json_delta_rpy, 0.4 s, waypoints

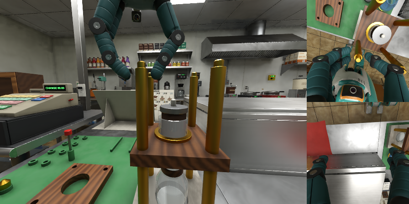R 377 -321 360, 0 0 -100, 0 100 0, 126, tips 0 -75 146, 12 74 147, -12 74 147. L 349 38 304, 0 0 -100, 25 -97 0, 29, tips 0 23 145, 12 -23 147, -12 -23 147. Base. Head 5 7. Camera 200 8 276, 99 8 -13, 8 -100 0

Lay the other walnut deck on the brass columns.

{"right": {"position": {"x": 0.0, "y": 0.0, "z": -0.1}}, "left": {"position": {"x": 0.0, "y": 0.4, "z": 34.8}, "grip": 0.30, "thumb": {"thumb_x": 0.0, "thumb_y": 7.5, "thumb_z": 1.0}, "index": {"index_x": 0.0, "index_y": -7.0, "index_z": 0.0}, "middle": {"middle_x": 0.0, "middle_y": -6.6, "middle_z": 0.0}}}
